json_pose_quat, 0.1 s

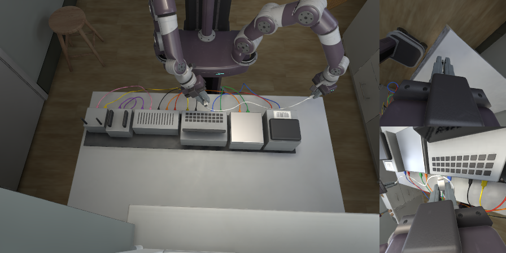R 345 0 151, 17 53 -83, 16 -85 -50, 15. L 243 532 57, 1 1 -100, 89 45 1, 8. Base. Camera 914 -23 1139, -41 -4 -91, -4 100 -2
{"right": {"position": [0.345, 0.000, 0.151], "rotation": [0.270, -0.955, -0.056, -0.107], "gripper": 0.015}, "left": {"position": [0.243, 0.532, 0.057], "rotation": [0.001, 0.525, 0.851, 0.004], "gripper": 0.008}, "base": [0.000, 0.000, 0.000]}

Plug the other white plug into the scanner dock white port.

{"right": {"position": [0.326, 0.001, 0.135], "rotation": [0.198, -0.977, -0.039, -0.072], "gripper": 0.000}, "left": {"position": [0.247, 0.511, 0.075], "rotation": [0.004, 0.590, 0.807, 0.000], "gripper": 0.000}}
